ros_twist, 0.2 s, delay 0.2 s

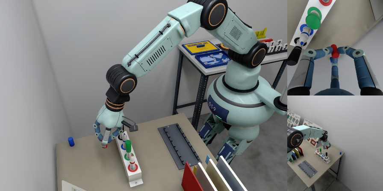R 669 69 130, 32 2 -95, 95 5 32, 13, tips 0 -15 144, 12 8 144, -13 6 144. Base. Camera 772 593 759, -34 -70 -63, -90 44 0

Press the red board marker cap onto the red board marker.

twist: {linear: {x: -0.110, y: 0.146, z: 0.087}, angular: {x: -0.02, y: 0.21, z: 0.16}}
gripper: {position: 0.015}
thumb: {thumb_x: 0.000, thumb_y: 0.000, thumb_z: 0.000}
index: {index_x: 0.000, index_y: 0.000, index_z: 0.000}
middle: {middle_x: 0.000, middle_y: 0.000, middle_z: 0.000}
cmd_vel: {linear: {x: 0.000, y: 0.000}, angular: {z: 0.00}}
